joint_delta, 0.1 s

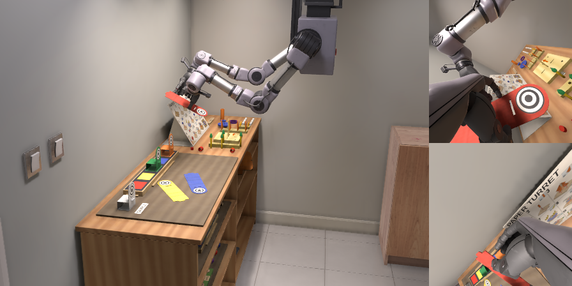R joints 46 -11 67 29 -83 91, 701 -9 307, 12 97 -20, 45 -23 -86, 18, tips 15 30 124, 22 64 126, 5 63 125, -11 40 66, -27 37 59. L joints 30 -9 90 41 -91 -80, 606 55 244, 38 -24 -89, 0 97 -26, 37, tips 15 -11 114, 24 -80 115, 5 -45 63, -12 -43 56, -28 -40 51. Torso joints 686. Base. Camera -26 2485 853, 20 -93 -31, -98 -21 0

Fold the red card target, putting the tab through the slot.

R500500500500501500500t500500500i500500500m500500500r500500500l500500500 L500501500501501501485t503484497i499514497r500500500l500499500 B500500500
